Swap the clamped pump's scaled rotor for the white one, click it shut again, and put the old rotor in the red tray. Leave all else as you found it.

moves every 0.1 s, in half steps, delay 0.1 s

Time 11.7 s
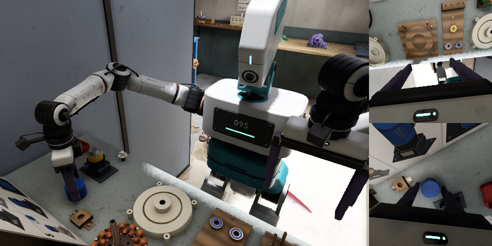C531 R417641381500600500461500592073e439575453 L562600337500600500415500553128e634548355

R507420524
R511426545
R516446571
R521470586
R523488588
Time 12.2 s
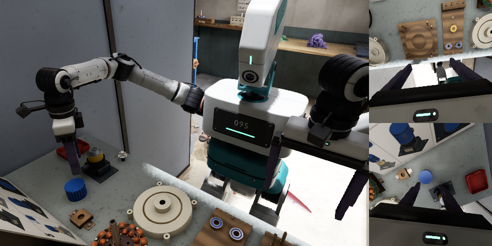C531 R420622390500600499461501592068e441568462 L562600337500600500415500553128e634548355

R520498580e494516578
R514502560
R509502537
R503502517
R501500504
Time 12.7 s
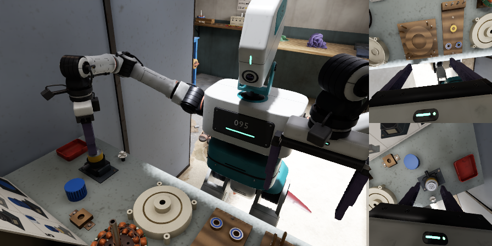C531 R425620408500600499461501592068e439572480 L562600337500600500415500553128e634548355

hold
hold
R500512500
R500524500
R500538500
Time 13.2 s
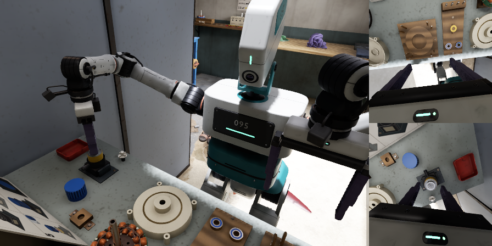C531 R425622409500600500461500592068e439572480 L562600337500600500415500553128e634548355

R500544500
R500536500
R500524500500500500460
R500514500500500500460
R500506500500500500460
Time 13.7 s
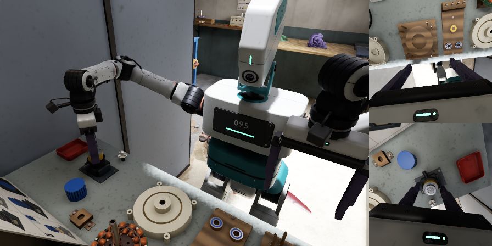C531 R425631409500600500461500592068e438576482 L562600337500600500415500553128e634548355

hold
hold
R500500500500500500460
R500500500500500500490
R500500500500500500490
R500500500500500500490
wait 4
R500496498
R500492498
R500482500
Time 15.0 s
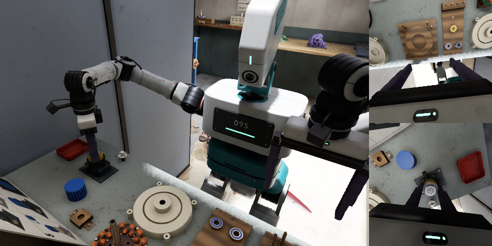C531 R425631409500600500461500592047e438577482 L562600337500600500415500553128e634548355

R500470500e507482497
R498466498
R493464494
R482472490
R467484481
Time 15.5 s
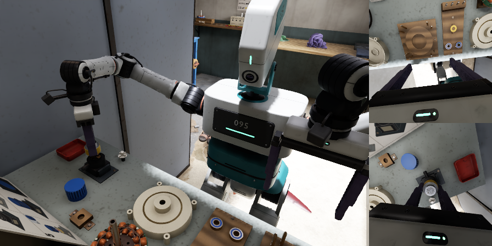C531 R424623408500600500461500592047e439573480 L562600337500600500415500553128e634548355

R451506471
R436528462
R429552459
R429566459
R438568465
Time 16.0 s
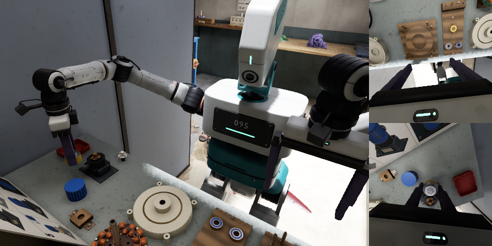C531 R408629399501600501461500592047e438573468 L562600337500600500415500553128e634548355

R451562471
R467552481
R482540490
R493526496
R498516500500500500518
